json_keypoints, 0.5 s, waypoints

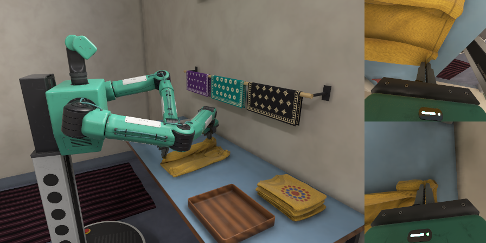R 721 102 94, 19 48 -86, 87 32 37, 4. L 429 12 56, -16 39 -90, -93 -36 1, 3. Base. Camera 278 -1190 637, 20 93 -31, 98 -22 -3
{"right": {"points": [697.4, 44.5, 196.5, 710.6, 97.9, 89.1, 731.1, 105.4, 98.0]}, "left": {"points": [447.9, -35.5, 164.9, 417.8, 7.6, 56.4, 439.5, 16.1, 56.3]}, "base": [0.0, 0.0, 0.000]}

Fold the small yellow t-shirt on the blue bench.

{"right": {"points": [672.0, 99.6, 220.2, 693.6, 130.1, 105.7, 712.2, 136.6, 112.9]}, "left": {"points": [423.4, 27.1, 173.9, 402.9, 44.8, 56.5, 423.2, 52.5, 56.2]}}
